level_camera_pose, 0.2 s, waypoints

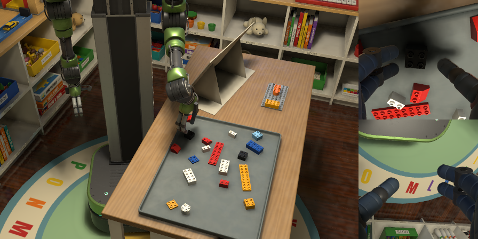R -489 1362 1632, 10 92 -37, 23 -39 -89, 45, tips 0 -32 145, 12 30 147, -12 30 147. L 49 1147 1295, 0 100 0, 58 0 82, 45, tips 0 32 145, 12 -31 146, -12 -30 146. Base. Camera 1989, 1 65 76, 100 -1 0
R378840658510592463523461411045t500500500i500500500m500500500 L512787574500600500558500582045t500500500i500500500m500500500 B500500500

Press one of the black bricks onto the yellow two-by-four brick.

Rt500499500 L512787574500600500560500580045i500501500
